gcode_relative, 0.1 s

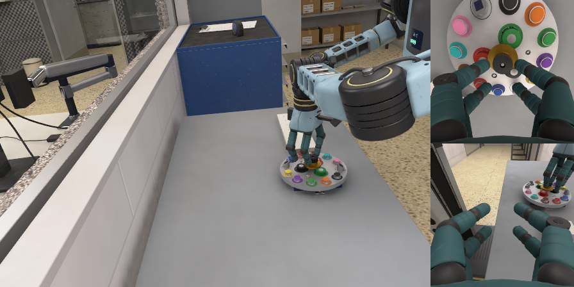R 215 -250 110, -9 96 -27, 100 9 0, 30, tips 19 -23 131, 19 23 131, -19 23 131, -19 -23 131. L 372 -24 63, 0 0 -100, 63 78 0, 31, tips 19 23 131, 19 -24 131, -19 -23 131, -19 23 131. Base. Camera 540 767 531, 7 -88 -46, -99 -2 -11

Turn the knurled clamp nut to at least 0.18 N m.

T1 G91 G1 X0.0 Y0.0 Z0.0 A0.0 B0.0 C0.0 S29.3
T2 G91 G1 X0.6 Y0.6 Z-0.1 A0.0 B0.0 C3.5 S30.8
